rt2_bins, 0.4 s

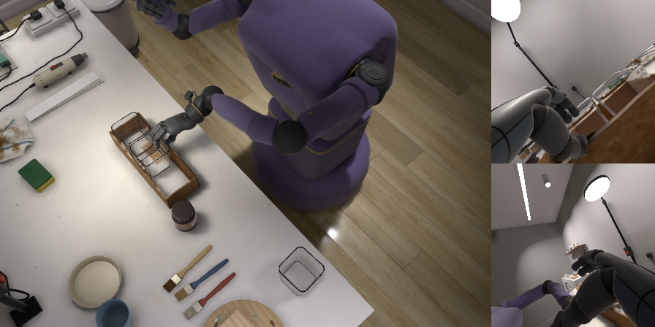R 467 -294 313, -43 87 -24, 76 50 43, 83, tips 17 -11 104, 26 92 107, 7 92 107. L 693 -47 99, 61 -1 -79, -79 0 -61, 31, tips 17 -18 103, 26 -65 106, 7 -65 106. Camera 951 667 1249, -30 -38 -87, -77 64 -1

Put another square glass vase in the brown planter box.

0 128 128 128 128 128 128 0 128 128 128 128 128 128 128 128 128 127 129 136 128 128 128 135 128 119 129 128 128 128 128 128 128
